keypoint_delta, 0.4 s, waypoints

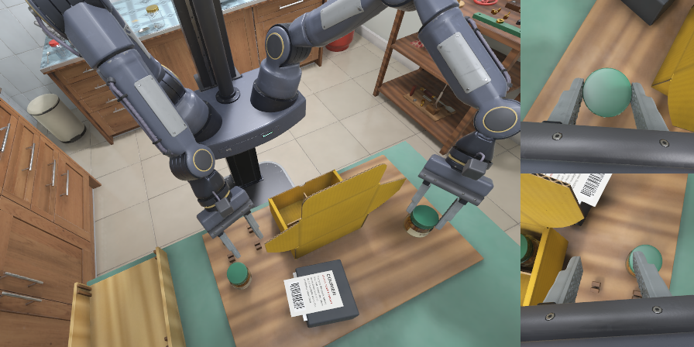R -98 565 206, 37 82 -44, -77 0 -64, 55. L 297 549 245, -38 83 -42, -74 0 67, 50. Base. Camera 719, -10 82 57, 99 12 0

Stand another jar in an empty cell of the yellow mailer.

R451498482494502491487503500 L498493595516501477511502504 B500500500
